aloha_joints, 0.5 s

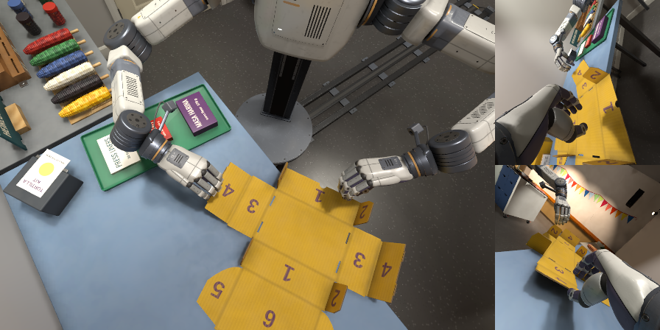R joints 58 46 -53 88 117 -57 -55, 589 -122 899, 11 45 -88, 20 86 47, 30, tips 15 25 124, 21 70 125, 4 69 126, -12 70 122, -28 72 109. L joints 88 76 -92 114 119 -38 -68, 515 230 913, 43 -17 -89, -9 97 -23, 28, tips 15 -26 124, 21 -68 125, 4 -68 125, -13 -69 122, -27 -71 109. Torso joints 587. Base. Camera 766 -9 1537, -36 -5 -93, -26 96 5
[1.541, 1.322, -1.597, 1.990, 2.082, -0.671, -1.188, 0.29, 0.015, -0.026, 0.124, 0.021, -0.068, 0.125, 0.004, -0.068, 0.125, -0.013, -0.069, 0.122, -0.027, -0.071, 0.109, 1.016, 0.802, -0.921, 1.535, 2.037, -0.989, -0.962, 0.31, 0.015, 0.025, 0.124, 0.021, 0.070, 0.125, 0.004, 0.069, 0.126, -0.012, 0.070, 0.122, -0.028, 0.072, 0.109, 0.587, 0.000, 0.000, 0.000]

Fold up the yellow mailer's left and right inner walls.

[1.560, 1.296, -1.574, 1.763, 2.250, -0.967, -1.678, 0.29, 0.015, -0.025, 0.124, 0.021, -0.068, 0.125, 0.004, -0.068, 0.125, -0.013, -0.069, 0.122, -0.027, -0.072, 0.109, 0.837, 0.812, -0.801, 1.488, 2.255, -0.969, -1.235, 0.31, 0.015, 0.024, 0.125, 0.021, 0.070, 0.125, 0.004, 0.069, 0.125, -0.012, 0.070, 0.122, -0.028, 0.072, 0.109, 0.587, 0.000, 0.000, 0.000]
